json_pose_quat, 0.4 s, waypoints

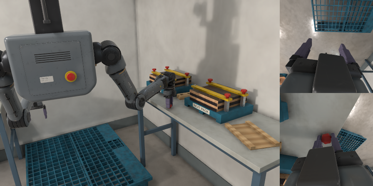R 304 -685 872, 0 0 -100, -64 77 1, 33. L 525 213 848, 0 0 -100, 0 -100 0, 94. Base. Camera -1043 -69 1501, 90 -27 -34, -30 -95 -5
{"right": {"position": [0.304, -0.685, 0.872], "rotation": [0.001, 0.338, -0.941, -0.003], "gripper": 0.033}, "left": {"position": [0.525, 0.213, 0.848], "rotation": [0.000, 1.000, 0.000, 0.000], "gripper": 0.094}, "base": [0.000, 0.000, 0.000]}

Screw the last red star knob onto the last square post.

{"right": {"position": [0.296, -0.722, 1.014], "rotation": [0.013, 0.382, -0.912, 0.145], "gripper": 0.023}, "left": {"position": [0.525, 0.214, 0.848]}}
